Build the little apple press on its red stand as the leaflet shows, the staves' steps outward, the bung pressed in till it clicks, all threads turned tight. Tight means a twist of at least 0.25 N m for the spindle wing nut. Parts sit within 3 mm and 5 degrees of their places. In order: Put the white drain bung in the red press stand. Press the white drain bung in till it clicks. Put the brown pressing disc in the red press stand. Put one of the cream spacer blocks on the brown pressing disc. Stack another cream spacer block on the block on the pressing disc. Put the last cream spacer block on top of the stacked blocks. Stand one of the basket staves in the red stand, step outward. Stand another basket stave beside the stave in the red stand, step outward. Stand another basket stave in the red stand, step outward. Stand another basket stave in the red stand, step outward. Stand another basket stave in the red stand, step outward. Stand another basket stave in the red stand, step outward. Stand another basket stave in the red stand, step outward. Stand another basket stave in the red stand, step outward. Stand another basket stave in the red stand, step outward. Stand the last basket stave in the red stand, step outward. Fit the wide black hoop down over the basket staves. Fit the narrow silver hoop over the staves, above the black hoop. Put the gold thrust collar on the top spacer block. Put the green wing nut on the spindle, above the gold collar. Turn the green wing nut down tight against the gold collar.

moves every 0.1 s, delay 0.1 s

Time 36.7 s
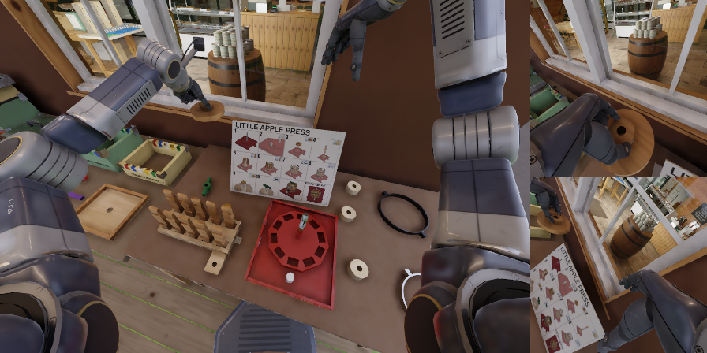C550 R547540374500600500463500593096t515488623i521606624m504606625r487607622l472604602e587548309 L450578399539589526556500417025t515480624i515425625m506455563r490458556l478458551e401555300

L532494460500516499500e488503490
L532494460500516499500
L532494460500516500500
L533494460499516500500
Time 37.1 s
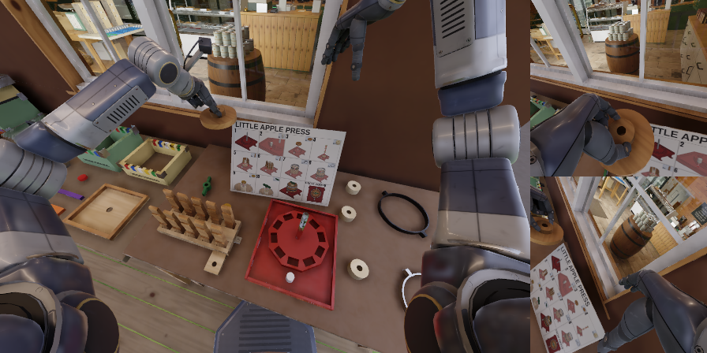C550 R547539374500600500463500593096t515488623i521606624m504606625r487607622l472604602e587547310 L464574382544588516534501406025t515480624i515425625m506455563r490458556l478458551e396556296

L533495460499516500500e496502497
L532496460500516500500e499501499
L532499460500516499500e500504500
L532502461499516499500e502506502
